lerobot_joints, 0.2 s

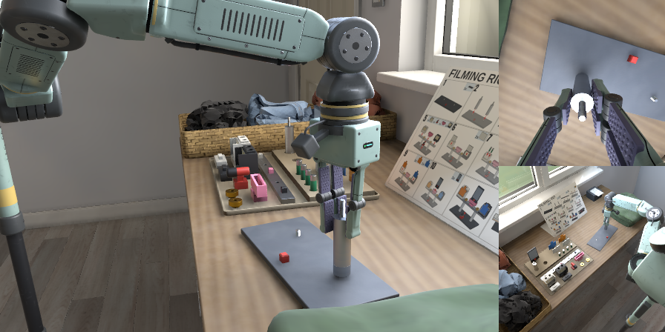R joints 74 114 -109 81 -63 76 155, 704 -345 99, 0 0 -100, -41 91 0, 24. Torso joints 601. Base. Camera 464 -927 376, 17 94 -29, 98 -19 -5
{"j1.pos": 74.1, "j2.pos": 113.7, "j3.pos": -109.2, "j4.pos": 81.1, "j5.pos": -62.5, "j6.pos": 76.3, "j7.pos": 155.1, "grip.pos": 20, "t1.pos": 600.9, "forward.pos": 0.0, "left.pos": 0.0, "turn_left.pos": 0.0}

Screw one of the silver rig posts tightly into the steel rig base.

{"j1.pos": 74.1, "j2.pos": 113.8, "j3.pos": -109.2, "j4.pos": 81.1, "j5.pos": -62.5, "j6.pos": 76.3, "j7.pos": 155.3, "grip.pos": 12, "t1.pos": 600.8, "forward.pos": -0.2, "left.pos": 0.1, "turn_left.pos": 0.0}
